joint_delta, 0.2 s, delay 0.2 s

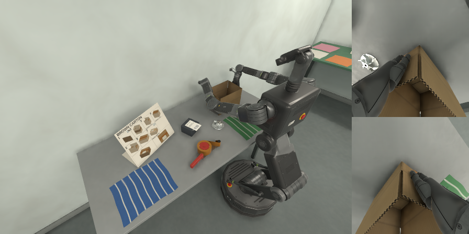R joints 68 25 -58 49 88 -92 110, 578 -152 934, -8 89 -45, -16 -46 -87, 30, tips 56 104 74, 27 143 97, 4 153 102, -18 145 98, -40 123 85. L joints 65 6 -47 45 71 -93 120, 577 -1 932, -8 -89 -45, 16 -46 87, 29, tips 55 -104 74, 27 -143 96, 4 -154 102, -17 -145 97, -40 -123 85. Torso joints 348. Base. Camera -389 914 1876, 67 -33 -67, -50 -86 -8

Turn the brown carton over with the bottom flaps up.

R497505504491504499486497t500500500i499497504m500497503r501500500l500500500 L493512505508503500494499t500500500i500500500m500500501r500503503l500500500
